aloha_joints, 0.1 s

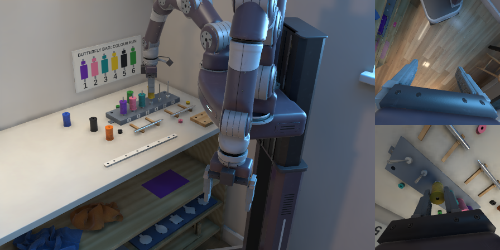R joints 65 57 23 73 0 28 -61, 248 -599 907, -1 0 -100, 8 100 0, 32. L joints 61 10 33 126 0 12 -1, 182 402 1039, 0 -1 -100, -87 50 0, 94. Torso joints 849. Base. Camera 471 1184 1704, -19 -85 -48, -98 20 4
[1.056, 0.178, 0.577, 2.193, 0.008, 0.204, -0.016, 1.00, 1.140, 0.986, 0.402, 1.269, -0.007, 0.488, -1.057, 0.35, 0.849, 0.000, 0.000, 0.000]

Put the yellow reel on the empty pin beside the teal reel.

[1.056, 0.179, 0.577, 2.192, 0.007, 0.204, -0.016, 1.00, 1.139, 1.045, 0.409, 1.232, -0.008, 0.453, -1.055, 0.25, 0.850, 0.000, 0.000, 0.000]
